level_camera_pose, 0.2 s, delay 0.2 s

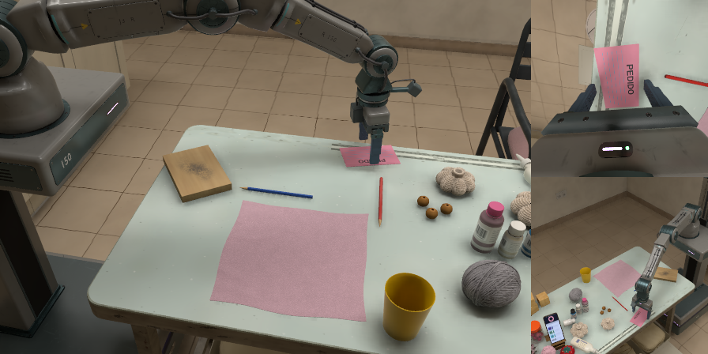R 239 645 944, 6 100 1, 9 1 -100, 88. Camera 673, 0 61 79, 100 0 0
R560661486506600501509501400088

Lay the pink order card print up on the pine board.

R561662486507600501509501400088
